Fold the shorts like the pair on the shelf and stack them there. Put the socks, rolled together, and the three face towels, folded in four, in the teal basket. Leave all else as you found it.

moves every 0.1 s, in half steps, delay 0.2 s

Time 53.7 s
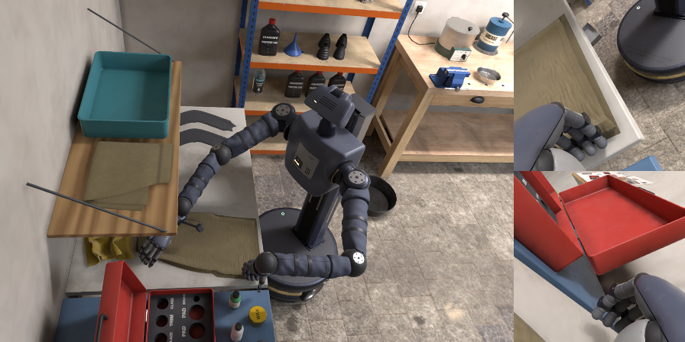C548 R446846440457580458483447417041t515519624i521574625m504575625r487575622l472577609e500817554 L545847424503595470519469407040t515481624i521426625m504426625r488425622l472423609e621801425

R500500500
hold
Rt500496500i500505500m500505500r500505500l500505500
R503494504500502500500t500493500i500508500m500507500r500507500l501506500 L498490500502498502500
R504486509500506498500i500507500 L496478501505494503500
R505472517499512496500l500504500 L494458499509490504500
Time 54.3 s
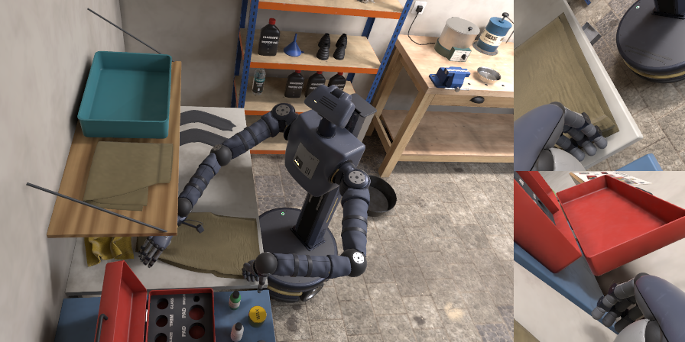C548 R446846439457580458482447417044t515517624i521576625m504577625r487577622l472579609e500817554 L545847424504595470520470407040t515481624i521426625m504426625r488425622l472423609e621801425

R504462524501518496500e489506520 L491442497511486506500t500504500i500495500m500496500r500496500l500495500e500478500
R503468526501522496500e493508518 L489440498513482506500m500495500r500495500e500476500
R501480528499524496500e499514514 L489446498513482506500t500504500
R501494528499524494500 L487450498513482506500i500498500
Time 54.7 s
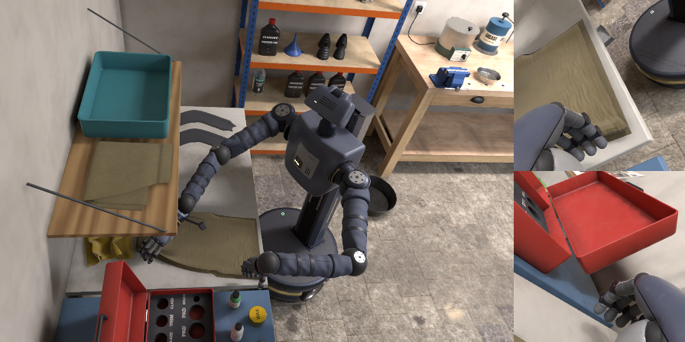C548 R447840443455581463473448419054t515512624i521582625m504581625r487582622l472584609e498819558 L543837424502597477528477407044t515483624i521424625m504424625r488423622l472421609e621797425

R499498529499522494500 L485452497513482506500
R497500529499522492500 L485454497511482506500
R495502529501522492500 L485454497511482506500
R495500529499522492500 L485456497511480506500
